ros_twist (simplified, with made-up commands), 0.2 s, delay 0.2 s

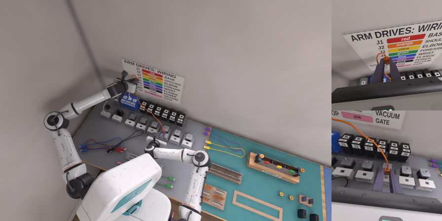R 546 41 90, 79 1 -61, 1 -100 0, 17. L 698 290 363, 80 0 -60, 1 -100 1, 17. Base. Camera 55 -134 1274, 48 16 -86, 36 -93 3

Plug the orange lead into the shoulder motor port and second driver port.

right_twist: {linear: {x: 0.000, y: 0.000, z: 0.000}, angular: {x: 0.00, y: 0.00, z: 0.00}}
right_gripper: {position: 0.000}
left_twist: {linear: {x: 0.002, y: 0.002, z: -0.005}, angular: {x: 0.01, y: -0.02, z: 0.00}}
left_gripper: {position: 0.000}
cmd_vel: {linear: {x: 0.000, y: 0.000}, angular: {z: 0.00}}
